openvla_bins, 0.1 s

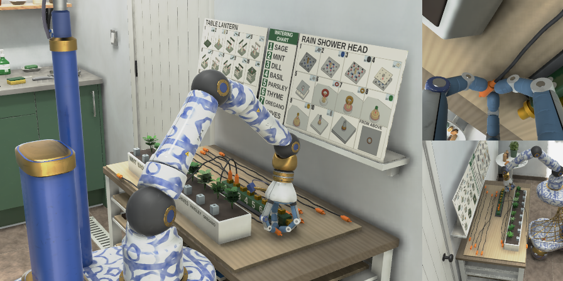R 188 262 1584, -10 99 10, 78 2 62, 12, tips 0 -17 132, 9 6 131, -11 8 131. Base. Camera 1623, 0 -95 -31

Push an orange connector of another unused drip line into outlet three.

128 127 128 128 128 128 0 128 129 127 127 127 127 129 127 127 128 128 128
